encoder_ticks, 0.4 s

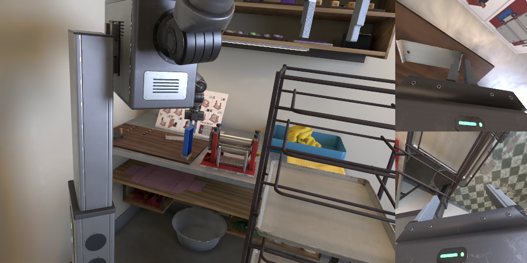R joints 9 140 21 125 -77 56 138, 300 -414 1450, 0 0 -100, 0 -100 0, 110. L joints 71 45 -118 46 -49 16 -15, 526 568 882, 0 0 -100, 90 -44 0, 12. Torso joints 925. Base. Camera -226 -862 1423, 46 83 -32, 89 -45 10
2145,3637,2285,3468,1176,2683,3616,110,2852,2560,709,2574,1487,2230,1873,12,925,0,0,2048

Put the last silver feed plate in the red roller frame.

2145,3637,2285,3468,1176,2683,3616,110,2847,2555,709,2562,1488,2236,1875,12,925,0,0,2048
